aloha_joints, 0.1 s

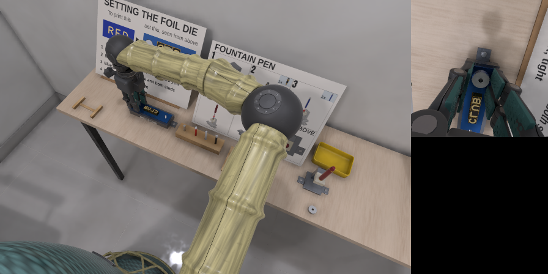R joints 108 2 73 90 109 75 -3, 660 255 54, 0 0 -100, 100 -7 0, 29. Torso joints 502. Base. Camera 244 -206 801, 47 20 -86, 46 -88 5
[1.890, 0.030, 1.275, 1.569, 1.903, 1.304, -0.060, 0.26, 0.502, 0.000, 0.000, 0.000]

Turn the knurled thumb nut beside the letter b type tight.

[1.887, 0.059, 1.282, 1.604, 1.889, 1.308, -0.161, 0.25, 0.502, 0.000, 0.000, 0.000]
